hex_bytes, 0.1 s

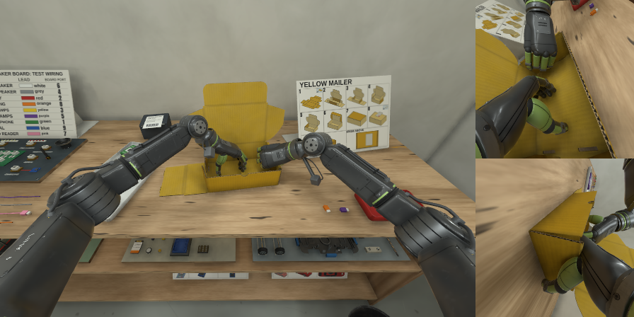R 109 449 539, -8 68 73, -96 13 -23, 22, tips 17 6 123, 20 44 118, 5 42 115, -10 39 110, -28 60 109. L -24 455 496, 0 100 1, -94 0 -35, 72, tips 15 -3 125, 21 -91 125, 5 -87 125, -12 -91 122, -28 -93 108. Base. Head 0 39. Camera 472, 0 62 78, 100 0 0

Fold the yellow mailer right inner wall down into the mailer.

800800800800800800B987F279D8068008008007FE8127F87F184F84A8008008008008008008008008006A4800800800800800800800800800800800800800800800800800800800800
